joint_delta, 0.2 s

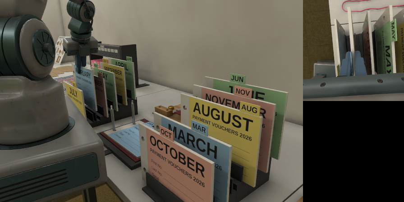R joints -54 18 5 126 35 22 110, 250 413 208, -6 37 -93, 99 13 -1, 6. Torso joints 559. Base. Camera 73 -509 364, 43 85 -31, 88 -47 -5

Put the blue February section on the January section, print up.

R504431472502464581527495 B500500500
